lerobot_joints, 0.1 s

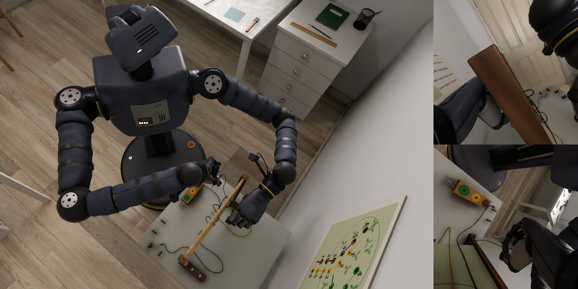R joints 92 6 -87 100 -73 61 63, 381 185 891, 33 68 -65, -87 -5 -50, 0, tips 18 38 106, 19 52 108, 7 44 64, -10 42 57, -22 42 52. L joints 46 57 -30 107 108 -53 -23, 530 170 953, 15 -53 -83, -50 69 -53, 8, tips 18 -30 107, 18 -63 108, 6 -43 74, -10 -40 66, -21 -39 60. Torso joints 549. Base. Camera 645 14 1791, -40 20 -89, 28 96 9
{"right_j1.pos": 91.9, "right_j2.pos": 6.1, "right_j3.pos": -86.8, "right_j4.pos": 99.6, "right_j5.pos": -72.9, "right_j6.pos": 61.3, "right_j7.pos": 63.2, "right_grip.pos": 0, "right_thumb_x.pos": 18.4, "right_thumb_y.pos": 38.4, "right_thumb_z.pos": 106.1, "right_index_x.pos": 19.3, "right_index_y.pos": 51.5, "right_index_z.pos": 107.9, "right_middle_x.pos": 6.7, "right_middle_y.pos": 44.5, "right_middle_z.pos": 63.9, "right_ring_x.pos": -9.7, "right_ring_y.pos": 42.5, "right_ring_z.pos": 57.2, "right_little_x.pos": -21.8, "right_little_y.pos": 41.7, "right_little_z.pos": 51.8, "left_j1.pos": 46.0, "left_j2.pos": 57.3, "left_j3.pos": -30.4, "left_j4.pos": 107.3, "left_j5.pos": 107.7, "left_j6.pos": -53.4, "left_j7.pos": -23.3, "left_grip.pos": 8, "left_thumb_x.pos": 18.1, "left_thumb_y.pos": -30.3, "left_thumb_z.pos": 106.5, "left_index_x.pos": 18.0, "left_index_y.pos": -63.2, "left_index_z.pos": 107.9, "left_middle_x.pos": 6.0, "left_middle_y.pos": -43.4, "left_middle_z.pos": 74.0, "left_ring_x.pos": -9.8, "left_ring_y.pos": -39.9, "left_ring_z.pos": 65.8, "left_little_x.pos": -21.2, "left_little_y.pos": -39.3, "left_little_z.pos": 59.6, "t1.pos": 549.4, "forward.pos": 0.0, "left.pos": 0.0, "turn_left.pos": 0.0}

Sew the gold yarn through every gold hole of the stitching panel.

{"right_j1.pos": 91.2, "right_j2.pos": 7.8, "right_j3.pos": -85.9, "right_j4.pos": 101.3, "right_j5.pos": -75.3, "right_j6.pos": 61.8, "right_j7.pos": 51.0, "right_grip.pos": 1, "right_thumb_x.pos": 19.2, "right_thumb_y.pos": 41.5, "right_thumb_z.pos": 104.8, "right_index_x.pos": 19.9, "right_index_y.pos": 48.2, "right_index_z.pos": 105.9, "right_middle_x.pos": 6.7, "right_middle_y.pos": 44.6, "right_middle_z.pos": 64.0, "right_ring_x.pos": -9.8, "right_ring_y.pos": 42.2, "right_ring_z.pos": 57.5, "right_little_x.pos": -21.5, "right_little_y.pos": 41.7, "right_little_z.pos": 51.8, "left_j1.pos": 46.0, "left_j2.pos": 57.3, "left_j3.pos": -30.4, "left_j4.pos": 107.4, "left_j5.pos": 107.7, "left_j6.pos": -53.4, "left_j7.pos": -23.2, "left_grip.pos": 8, "left_thumb_x.pos": 18.2, "left_thumb_y.pos": -30.2, "left_thumb_z.pos": 106.5, "left_index_x.pos": 18.0, "left_index_y.pos": -62.9, "left_index_z.pos": 107.7, "left_middle_x.pos": 5.8, "left_middle_y.pos": -43.7, "left_middle_z.pos": 73.6, "left_ring_x.pos": -9.9, "left_ring_y.pos": -40.2, "left_ring_z.pos": 65.5, "left_little_x.pos": -21.2, "left_little_y.pos": -39.5, "left_little_z.pos": 60.0, "t1.pos": 549.4, "forward.pos": 0.0, "left.pos": 0.0, "turn_left.pos": 0.0}
